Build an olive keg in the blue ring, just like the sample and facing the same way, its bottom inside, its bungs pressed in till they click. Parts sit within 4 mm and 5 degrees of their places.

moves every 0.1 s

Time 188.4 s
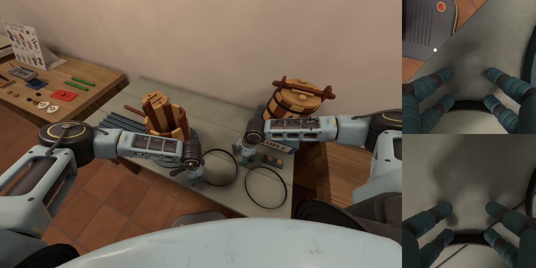C555 R551652324500600500538500407036t518474631i519526631m481526631r481473631e609558292 L493652301499600500462500593035t519526631i519474631m481475631r481526631e423569292 E491555

R496506497 L503506500
R495503498 L504503501
R494500497 L505501501
R493500497 L505500501
R494499497 L504499501
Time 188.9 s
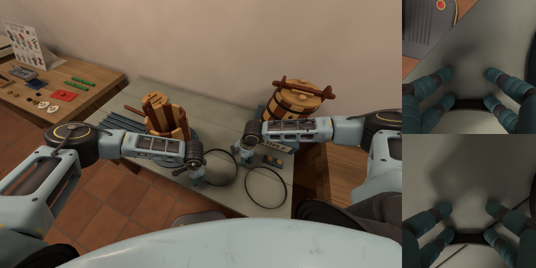C555 R549653323500600501538501407036t518474631i519526631m481526631r481473631e608559293 L495653301499600500462500592035t519526631i519474631m481475631r481526631e425570292 E491555

R495499497 L504499501
R496499497
hold
R497495497r500501500 L502495500r500499500
R497490498m500500501 L502490500m500500501
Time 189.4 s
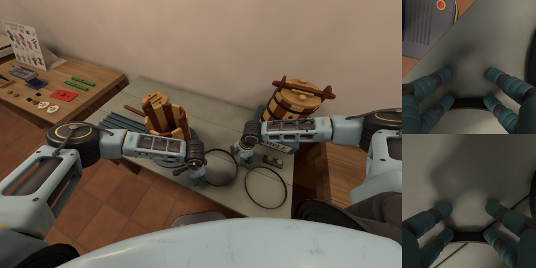C555 R548653323500600501538501407036t518474631i519526631m481526631r481473631e608559293 L495653301499600500462500593035t519526631i519474631m481473631r481526631e426570292 E491555

R497480498r500502500 L502480500
R497470498 L501469500
R496458498 L500457501501500499500
R495449499499500501500r500502500 L500448502
R494440501499500502500 L498440504501500498500m500502499e488469503
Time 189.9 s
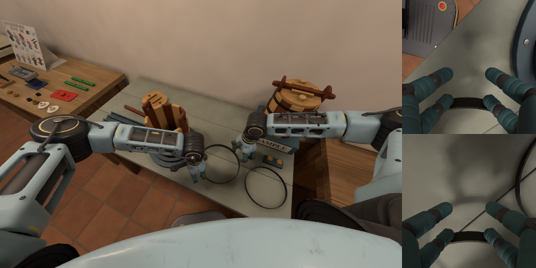C555 R548642323500600501537501407036t518474631i519526631m481526632r481473631e610556291 L495642302499600500462500593035t519526631i519474631m481473632r481526631e423565293 E491555

R493435503499500503500e508478493 L497435505501500497500
R492431504498500503500 L496432506501500496500
R491430504498499503500r500503500 L496430506502500496500m500502499
R491429505498499503500 L495429506502500496500m500503499
R491429504498499504500m500499499 L495429507502499496500
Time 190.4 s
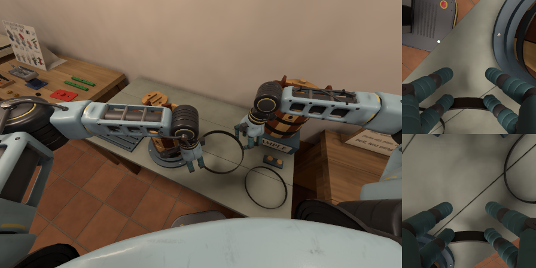C555 R546616325497600500537501407036t518474631i519526631m481527632r481474632e613548288 L494617304503600502462500593035t519526631i519474631m481473631r481526631e417552293 E491555

R491429504498500504500 L495429507502499496500m500503500
R489429505498500504500 L494429508501500496500
R483432508498500504500r500503499e488477511 L488431510501500496500
R476436511498499504500 L481435514502500496500
R463446516498499504500m500498499 L468446519502499496500
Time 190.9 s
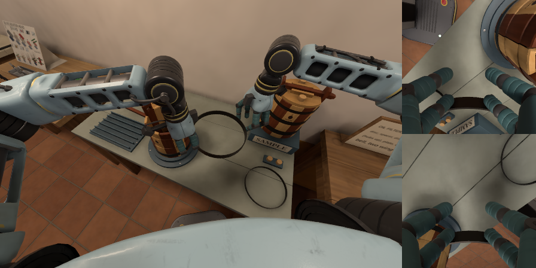C555 R541588330492600497537501407036t518474631i519526631m481527631r481474631e611540289 L488588308508600504462500593035t519526631i519474631m481473631r481526631e410541290 E491555

R452458521498499504500 L457458524502499495500
R443473525498499504500m500498500 L447473528502500496500m500503499
R437485527498499505500m500498500 L441485530502500496500
R434493528r500503499e445491535 L439493530502500496500
R433497528499500505500e443493531 L438497530502499496500
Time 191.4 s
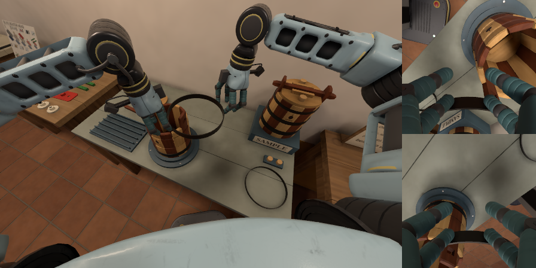C555 R521580340487599494538499407036t518474631i519526631m481526631r481474631e595535302 L468580319514599505463500593035t519526631i519474631m481474631r481526631e397541280 E491555

R433499528e439496528 L438498530502499497500
R434499528500500505500e436499525 L438499530502499497500m500503500r500499500
R437500526m500497500e438501519 L442499529502500497500
R443499523500499504500e441502514 L447500526502500497500
R454500517500500504500e451503510 L459499520
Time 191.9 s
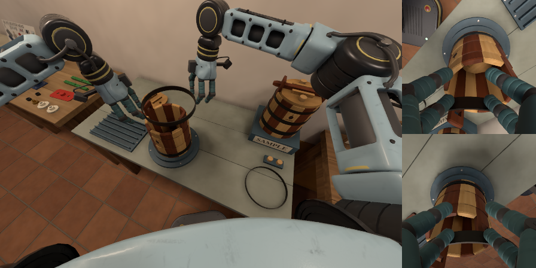C555 R499580352483598493537500407036t518474631i519526631m481526631r481473631e573533311 L445580330518598507462501593035t519526631i519474631m481474631r481527631e388543270 E491555

R467499511r500504499 L471499514
R480499506m500498500 L485498508r500498500
hold
hold
R497499498500499501500r500504500
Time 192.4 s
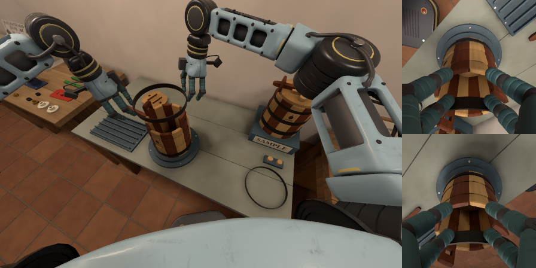C555 R492580355482598493537500407036t518474631i519526631m481526631r481474631e564534313 L439580333518598507462500593035t519526631i519474631m481474631r481527631e386544268 E491555

L503499500m500503499
hold
hold
Lr500497499
Rr500505499
R499502497 L504503500
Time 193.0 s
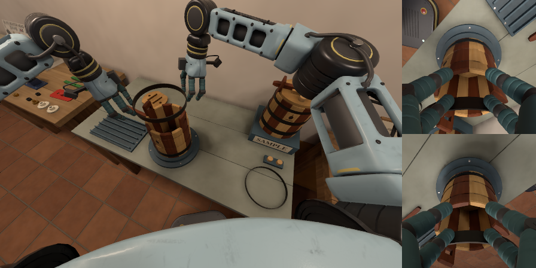C555 R492580355482598493537500407036t518474631i519526631m481526631r481474631e564534313 L439580333518598507462500593035t519526631i519474631m481474631r481526631e386544268 E491555

R500508498 L505509501
R500520498 L505520501
R499531498 L505531501
R499542498 L504544500m500504500
R498549497m500497499e500520503 L503553499r500498500
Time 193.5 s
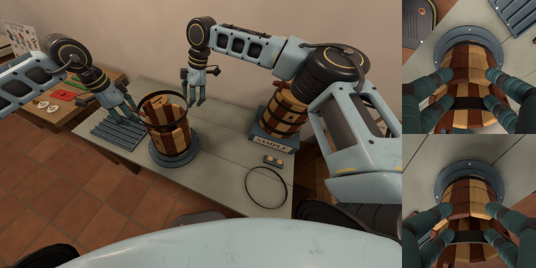C555 R493590355482598493537500407036t518474631i519526631m481526631r481474631e565538314 L439590333518598507462500593035t519526631i519474631m481474631r481526631e386547268 E491555

R497549497 L502555499501500499500
R497544496 L501552499
R498533497 L502540499
R499523497 L504528500
R501515498 L505517500
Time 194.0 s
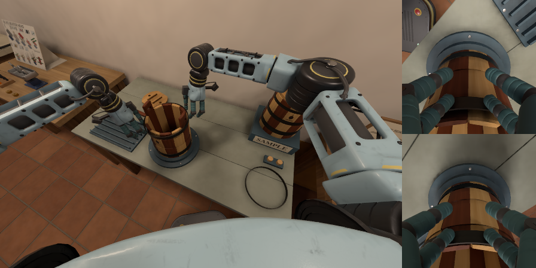C555 R492604355482598493537500407036t518474631i519526631m481526631r481474631e565545314 L439607333519598507462500593035t519526631i519474631m481474631r481526631e385554266 E491555

R501512498 L506511501m500504499r500497500
R500514498 L505511500e502501503
R499521498 L504514500
R498531498 L503523500
R498539497e494516500 L502531500r500497499
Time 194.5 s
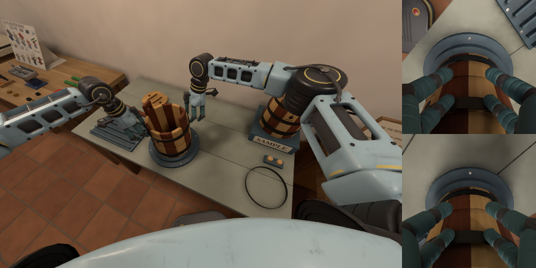C555 R493612355482598493537500407036t518474631i519526631m481526631r481474631e565548315 L439614334519598508462500593035t519526631i519474631m481474631r481526632e385555266 E491555

R498540497 L503533500
R498534497 L503530500
R500523498 L502521499
R501514498 L500513498
R504506499 L498506498
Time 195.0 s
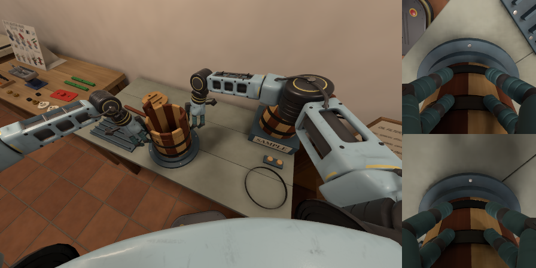C555 R493624355481598493538500407036t518474631i519526631m481526631r481474631e564554314 L439624333519598508462500593035t519526631i519474631m481474631r481526631e386559266 E491555

R506503501r500504499 L495502496
R507500501m500497500 L494500496m500503499
R507500502m500499500r500500499 L495500496m500500499r500499500
Rm500502500r500497500 L497500498m500498500r500502500
Lm500497501
